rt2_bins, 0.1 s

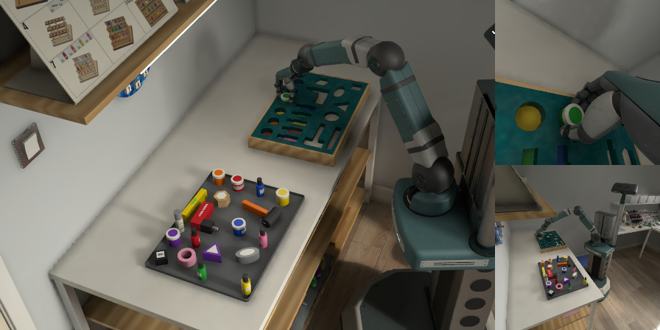R 456 -516 65, -1 3 -100, 58 -81 -3, 38, tips 15 19 124, 21 72 126, 4 72 125. Base. Camera 482 1290 1338, 5 -75 -66, -100 -2 -6

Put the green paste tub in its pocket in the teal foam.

0 128 128 128 128 128 128 118 128 128 128 128 128 128 128 128 128 128 128 128
